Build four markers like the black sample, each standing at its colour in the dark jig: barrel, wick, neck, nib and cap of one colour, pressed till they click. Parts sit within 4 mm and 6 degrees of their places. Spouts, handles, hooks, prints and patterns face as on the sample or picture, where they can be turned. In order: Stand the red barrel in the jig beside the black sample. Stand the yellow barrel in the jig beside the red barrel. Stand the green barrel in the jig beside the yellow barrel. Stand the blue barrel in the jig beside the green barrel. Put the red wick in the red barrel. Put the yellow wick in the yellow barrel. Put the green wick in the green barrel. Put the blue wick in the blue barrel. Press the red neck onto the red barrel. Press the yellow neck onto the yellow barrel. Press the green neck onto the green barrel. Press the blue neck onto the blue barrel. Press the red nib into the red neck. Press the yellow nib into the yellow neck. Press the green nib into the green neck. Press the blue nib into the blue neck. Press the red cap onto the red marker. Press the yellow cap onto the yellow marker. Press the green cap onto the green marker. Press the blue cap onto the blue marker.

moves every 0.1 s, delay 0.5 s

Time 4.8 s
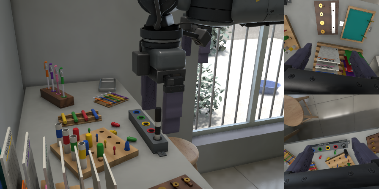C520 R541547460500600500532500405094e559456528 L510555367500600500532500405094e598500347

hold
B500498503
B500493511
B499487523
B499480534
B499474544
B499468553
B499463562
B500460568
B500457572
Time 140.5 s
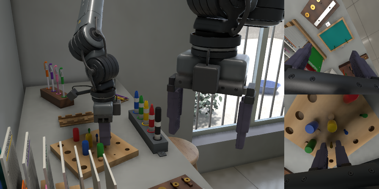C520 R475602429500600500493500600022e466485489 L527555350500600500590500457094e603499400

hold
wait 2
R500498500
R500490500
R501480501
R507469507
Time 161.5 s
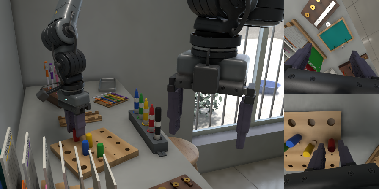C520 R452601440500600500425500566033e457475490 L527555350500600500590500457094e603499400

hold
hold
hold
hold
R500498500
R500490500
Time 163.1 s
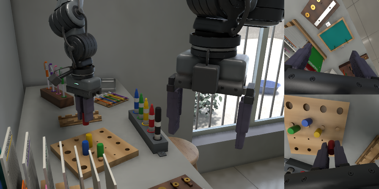C520 R462588441499600500416500554018e453467496 L527555350500600500590500457094e603499400

R549484508500491500500
R541489506501491500500
R529496504501492499500
R515500502
R504500501500499500500
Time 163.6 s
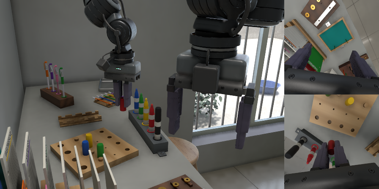C520 R490579446500600500406500533018e454466500 L527555350500600500590500457094e603499400

hold
R500500500
hold
R500502500
R500504500499500500500
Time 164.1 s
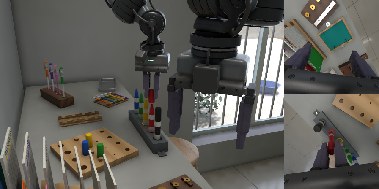C520 R509574448500600500402500520018e458471500 L527555350500600500590500457094e603499400

R500508500
R500512501
R500517500
R500520499
R500518500
R500513500
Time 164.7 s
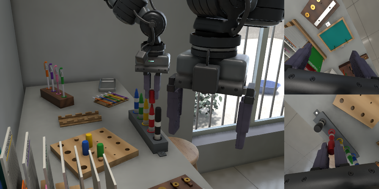C520 R509575448500600500402500520018e458472500 L527555350500600500590500457094e603499400

hold
R500507500
hold
hold
R500503500500500500512
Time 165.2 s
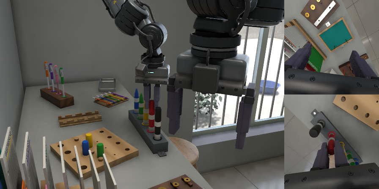C520 R509584448500600499402500519018e460475499 L527555350500600500590500457094e603499400

R500500500500500500516
hold
hold
R500500500
hold
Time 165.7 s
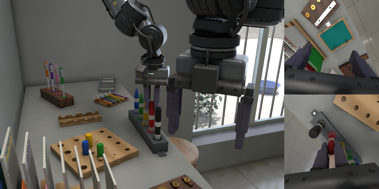C520 R509584448500600500402500519018e460475499 L527555350500600500590500457094e603499400

hold
R500498500
R500489500e499496505
R497479499
R484478494
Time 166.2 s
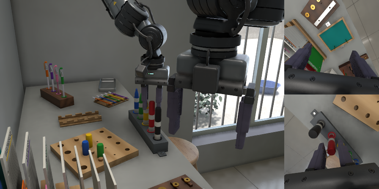C520 R509584448500600500402500519034e460475499 L527555350500600500590500457094e603499400

R469483488
R459493484
R456502483
R455508482
R456511482
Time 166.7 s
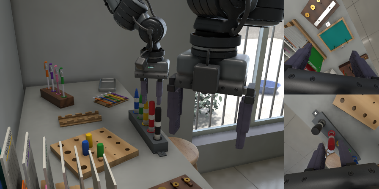C520 R508578448500600500402500519034e459473500 L527555350500600500590500457094e603499400

R456514482
R458518483
R462523484
R467527487
R478527492
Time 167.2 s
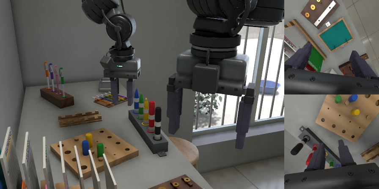C520 R485577439500600500402500519034e453467497 L527555350500600500590500457094e603499400

R489523496
R497513499
R500504500
hold
hold
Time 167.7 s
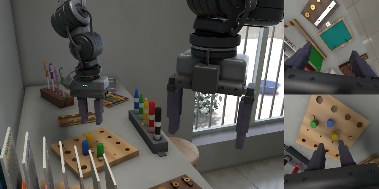C520 R465589431500600500402500519034e454471490 L527555350500600500590500457094e603499400

hold
hold
R500511500
R500522500
R501522500
R500514500
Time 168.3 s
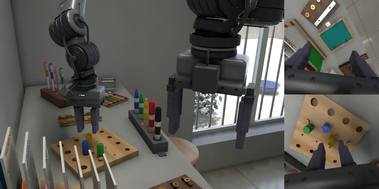C520 R463594430500600500402500519034e456474487 L527555350500600500590500457094e603499400

R499507500
hold
hold
R500500500500500500466
R500500501
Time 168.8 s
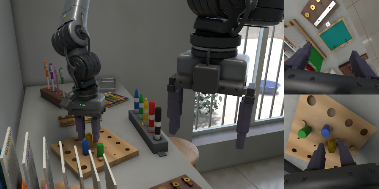C520 R463602430500600500402500519034e458478485 L527555350500600500590500457094e603499400

hold
hold
hold
hold
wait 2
R500498500
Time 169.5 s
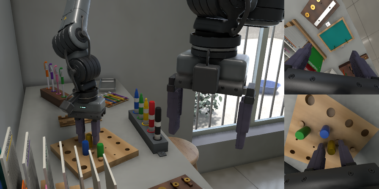C520 R463603430500600500402500519034e459479484 L527555350500600500590500457094e603499400

R500490500
R501481501
R509473507
R519470514
R529473520
R535478524
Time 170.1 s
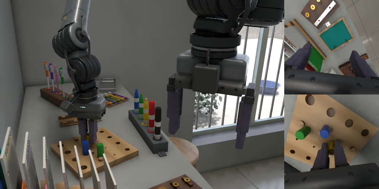C520 R463603430500600500402500519017e459479484 L527555350500600500590500457094e603499400

R538481526
R538482527
R538482528
R537483528501500500500
R537483527
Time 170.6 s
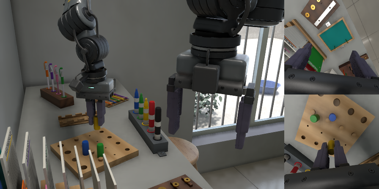C520 R469590435500600499402500519017e454470493 L527555350500600500590500457094e603499400

R536485526
R529491522
R520497516
R511499508
hold
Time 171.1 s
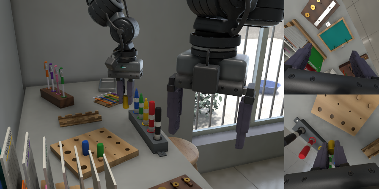C520 R491578451500600500402500519017e453463502 L527555350500600500590500457094e603499400

hold
hold
R500502500
R500505500499500500500
R500508500
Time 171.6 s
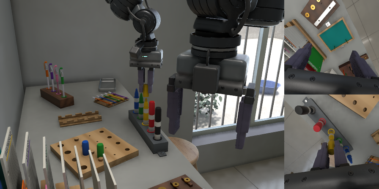C520 R505574461500600500402500519017e454462506 L527555350500600500590500457094e603499400

R500512501
R500517500
R500521500
R500518500
R500513500
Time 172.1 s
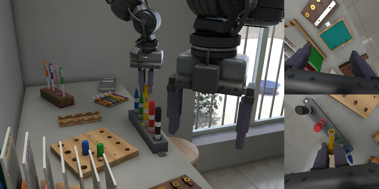C520 R505575461500600500402500519017e454462506 L527555350500600500590500457094e603499400

R499508500
hold
hold
hold
R500504500500500500513
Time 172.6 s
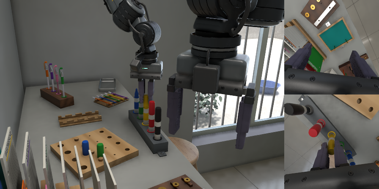C520 R505584461500600499402500519017e457467506 L527555350500600500590500457094e603499400

R500500500500500500516
hold
hold
hold
hold
hold
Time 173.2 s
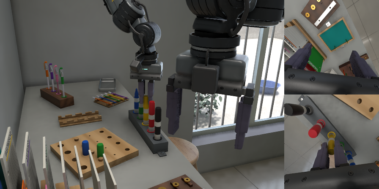C520 R505584461500600500402500519017e458467505 L527555350500600500590500457094e603499400

R500497500
R500488500
R498479498
R488479485
R479485471
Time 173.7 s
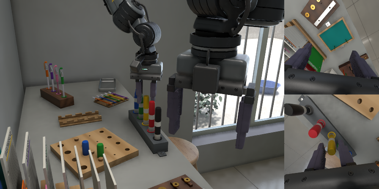C520 R505584461500600500402500519033e457467505 L527555350500600500590500457094e603499400

R473495461
R471504459
R471510459e504518482
R471513460
R472515461
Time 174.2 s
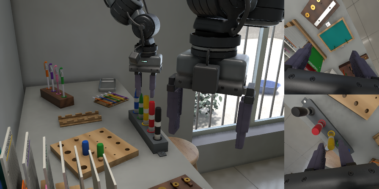C520 R503577458500600500402500519033e455464505 L527555350500600500590500457094e603499400

R472516460
R474520462
R476524467
R483525477
R490522487
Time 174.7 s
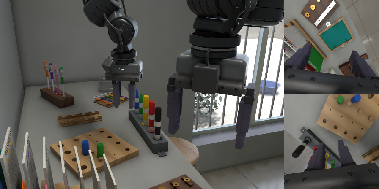C520 R488579437500600500402500519033e455471495 L527555350500600500590500457094e603499400

R496513495
R499504499
hold
hold
R500512500
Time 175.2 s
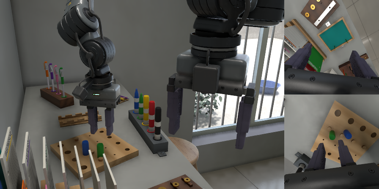C520 R474590418500600500402500519033e459480481 L527555350500600500590500457094e603499400

R500522500
R501521500
R501514500
R499507500
R500503500
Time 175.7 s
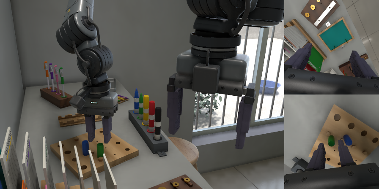C520 R473594417500600500402500519033e460481479 L527555350500600500590500457094e603499400

hold
R500500500500500500467
hold
hold
hold
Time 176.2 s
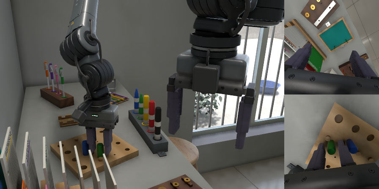C520 R474603417500600500402500519033e464485476 L527555350500600500590500457094e603499400

hold
hold
R500498500
R500490500
R501481502
R505474512
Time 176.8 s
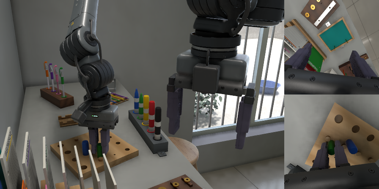C520 R473603417500600500402500519018e464485476 L527555350500600500590500457094e603499400

R510472523
R515475534
R519479539
R521483542
R521484542
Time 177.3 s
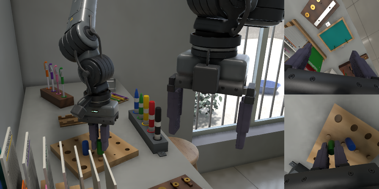C520 R474598417500600500402500519018e462483477 L527555350500600500590500457094e603499400

R520484542
R520484542
R521485542
R521485542
R521485542
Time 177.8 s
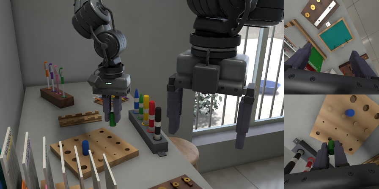C520 R482585435500600500402500519018e456472493 L527555350500600500590500457094e603499400

R520487540
R516494532
R511501522
R506503511
hold
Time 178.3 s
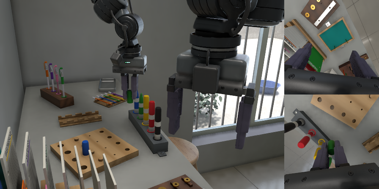C520 R492578456500600500402500519018e452459505 L527555350500600500590500457094e603499400

hold
hold
hold
hold
R500502500
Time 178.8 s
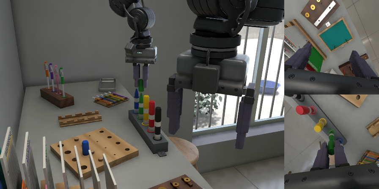C520 R501574473500600500402500519018e451453510 L527555350500600500590500457094e603499400

R501504500
R501508500
R500512500
R500517500
R500520500
R500518500
R500513500
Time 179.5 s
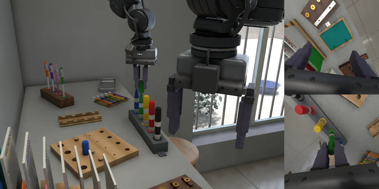C520 R501575473500600500402500519018e452454510 L527555350500600500590500457094e603499400

R500507500
hold
hold
R500503500500500500512
R500500500500500500516
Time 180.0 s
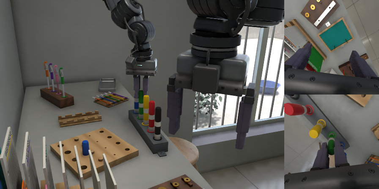C520 R501584473500600500402500519018e455460510 L527555350500600500590500457094e603499400

hold
R500500500
hold
hold
hold
hold
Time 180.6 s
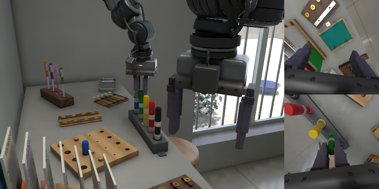C520 R501584473500600500402500519018e455460510 L527555350500600500590500457094e603499400

hold
R500498500
R500489500
R498479497
R489479486
R480485473
